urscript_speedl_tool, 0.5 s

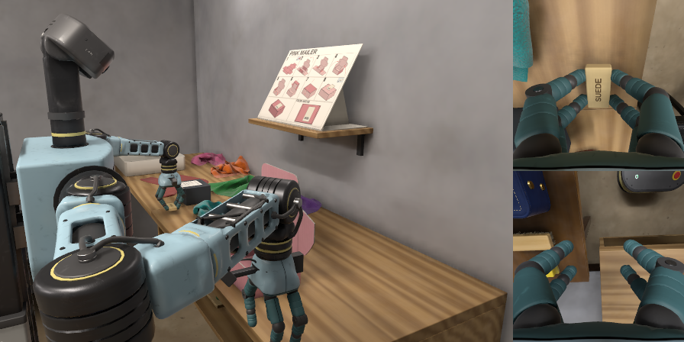R 25 406 584, 0 100 0, -44 0 90, 59, tips 19 -37 131, 19 38 131, -19 38 131, -19 -38 131. L -334 498 1502, 0 100 0, -91 0 -41, 25, tips 19 20 130, 19 -21 131, -19 -20 131, -19 21 131. Base. Camera 528, 0 24 97, 100 0 0

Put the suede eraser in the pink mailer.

speedl(in_tool([0.000, 0.000, 0.000, 0.00, 0.00, 0.00]), a=5) # right
rq_move(120) # right
set_thumb([0.000, 0.000, 0.000]) # right
set_index([0.000, 0.000, 0.000]) # right
set_middle([0.000, 0.000, 0.000]) # right
set_ring([0.000, 0.000, 0.000]) # right
speedl(in_tool([0.240, -0.021, -0.044, 0.00, 0.00, 0.64]), a=5) # left
rq_move(232) # left
set_thumb([0.000, 0.000, 0.000]) # left
set_index([0.000, 0.000, 0.000]) # left
set_middle([0.000, 0.000, 0.000]) # left
set_ring([0.000, 0.000, 0.000]) # left
set_base([0.000, 0.000, 0.000])
